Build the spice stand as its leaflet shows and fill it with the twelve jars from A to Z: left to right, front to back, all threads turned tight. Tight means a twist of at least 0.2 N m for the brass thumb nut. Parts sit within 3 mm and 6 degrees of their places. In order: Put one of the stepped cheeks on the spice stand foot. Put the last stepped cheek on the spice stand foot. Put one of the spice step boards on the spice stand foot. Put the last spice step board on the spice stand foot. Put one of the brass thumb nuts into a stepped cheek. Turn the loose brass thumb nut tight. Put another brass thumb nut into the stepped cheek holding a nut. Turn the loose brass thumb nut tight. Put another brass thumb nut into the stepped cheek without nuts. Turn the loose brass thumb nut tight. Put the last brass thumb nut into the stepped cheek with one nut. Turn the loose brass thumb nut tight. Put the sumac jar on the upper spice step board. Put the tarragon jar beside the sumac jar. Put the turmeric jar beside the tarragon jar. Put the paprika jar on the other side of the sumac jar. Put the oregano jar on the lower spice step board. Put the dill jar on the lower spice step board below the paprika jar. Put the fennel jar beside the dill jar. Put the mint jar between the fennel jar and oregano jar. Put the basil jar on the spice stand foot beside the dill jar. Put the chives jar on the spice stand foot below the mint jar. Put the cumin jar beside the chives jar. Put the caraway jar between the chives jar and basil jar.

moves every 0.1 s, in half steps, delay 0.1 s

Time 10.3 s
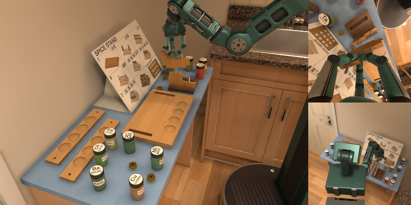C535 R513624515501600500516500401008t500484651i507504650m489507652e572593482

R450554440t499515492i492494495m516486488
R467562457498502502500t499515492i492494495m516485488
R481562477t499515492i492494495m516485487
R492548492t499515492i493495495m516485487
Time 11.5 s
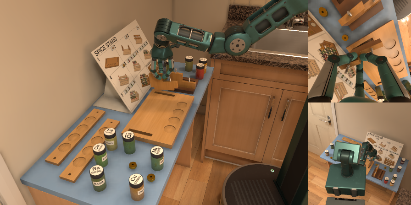C535 R503641503500600500514500401008t500485651i507504650m489507652e570592477

Rt499515492i495495497m515483488
Rt499516492i495496497m515483487
Rt499516492i495496497m515483487
Rt499515491i496496497m515483487
R502502500498500504500t499515492i496496497m515483487
R504506502494498506500t499515492i496496497m515483487
R510512506488498510500t499515492i496496498m515483487
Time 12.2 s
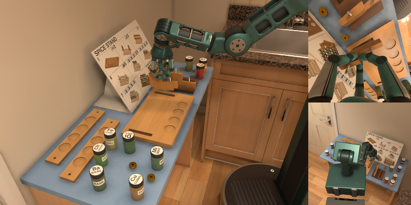C535 R503641503499600499514499401008t500485651i508504650m489507652e571593477

R512514508486496512500t499515492i497496498m515483487
R512514506488498510500t499515492i497496498m515482487
R506508504492498506500t499515492i497496498m515482487
R502506502t499515492i497496498m515482487
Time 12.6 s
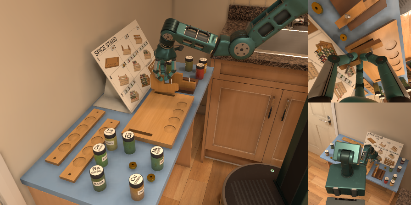C535 R505644504491599491517492402008t500485651i508504650m489507652e576597479

R500506500t499515492i497496498m515482487
R500506498t499515492i497496498m515482487
R500504500t499515492i498496498m515482487
R500504502t499515492i498496498m515483487
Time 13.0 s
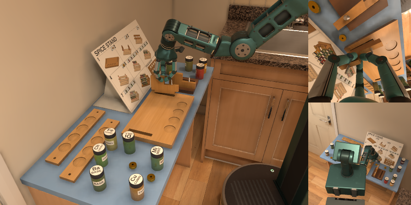C535 R505645504491599490517491402008t500485651i508504650m489507652e577598480

R500502504t499515492i498496499m515483487
R498502504t499515492i498496499m515483487
R498502502502500500500t499515492i497496499m515483487
R498502500506500500500t499515492i497496498m515483487
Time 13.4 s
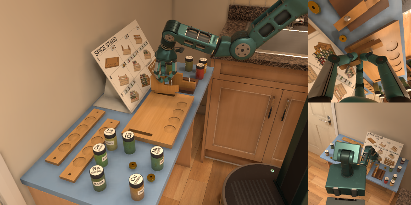C535 R505646505491599490517491402008t500485651i508505651m489506652e577597480

R498502496508500500500t499515492i497496498m515483488
R500504494510500502500t499515492i497496498m515483488
R500506492510500504500t499515492i497496498m515483488
R500508492510500504500t499515492i497496498m515483488
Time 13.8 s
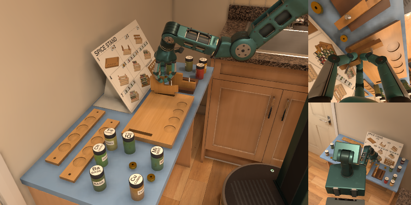C535 R505646504491599496517497402008t500485651i508505651m489506651e578598478

R500508490510500502500t499515492i497496498m515483488
R500510492510500502500t499515492i497496498m515483488
R500512494508502502500t499515492i497496498m515483488
R502514496t499515492i497496498m515483488
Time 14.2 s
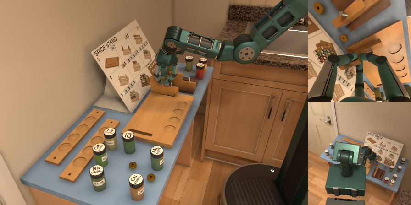C535 R505647503488599503517505402008t500485651i508505651m489506651e579600475

R502516498t499515492i497496498m515483488
Rt499515492i497496498m515483488
Rt499515492i497496498m515483488
Rt499515492i497496498m515483488
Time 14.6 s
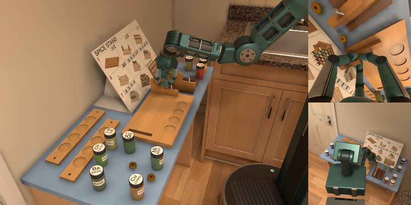C535 R505649502489599504516505401008t500485651i508505651m489506651e580600475

Rt499515492i497496498m515483488
Rt499515492i497496498m515483488
Rt499515492i497495498m515483488
Rt499515492i497495498m515483488
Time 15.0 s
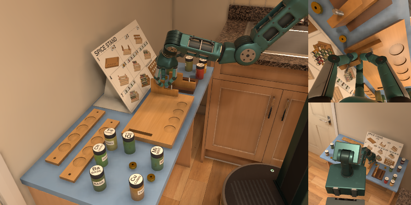C535 R505649502489599504516505401008t500485651i508505651m489506651e580600475

Rt499515492i497495498m515483488
R500500500t499512494i498497498m511487491
R500500500500498500500t500504498i499499499m504495497
Rt500499500i501500500m499500500
Rt500499500i501501500
Rt500498500i502501500m499501500
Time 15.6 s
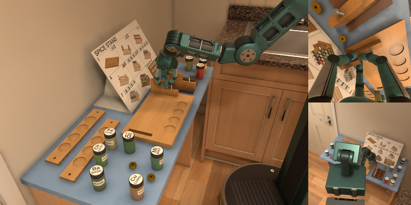C535 R505649502488599503517505402012t500483652i509505651m487508652e580600475

R500490500t500498500i503501500m499501500
R502478502t500494500i507504501m494503500
R508468508t500492500i510506501m492504500
R519464519500500496500t500494500i509505501
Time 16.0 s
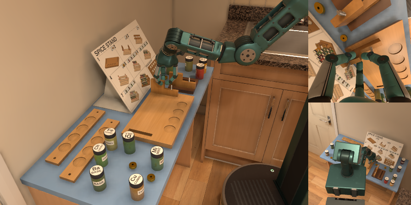C535 R506646503488599504517506402023t500477652i515508652m483510652e580601475

R535462537498500492500t500499501
R552460550498500490500i503502500m499501500
R560464558498498490500
R558466558498498490500
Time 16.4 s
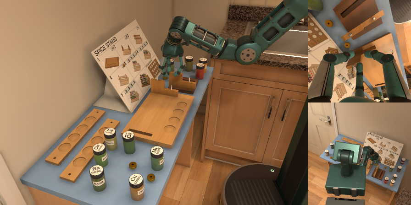C535 R515638512494600502518503402031t500476653i520512652m479512652e583602479

R550472550498498490500
R541482539498500492500
R527494525498500494500
R514502514
